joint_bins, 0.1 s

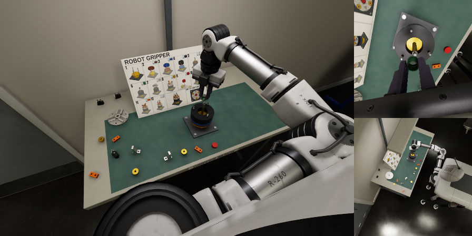R joints 90 97 -78 103 99 -100 71, 628 -299 1056, 0 -1 -100, -83 -56 0, 20. Torso joints 681. Base. Head -21 51. Camera 240 -28 1467, 59 -22 -78, -36 -93 0

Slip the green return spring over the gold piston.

129 127 128 128 128 128 127 0 128 128 128 128 128 128
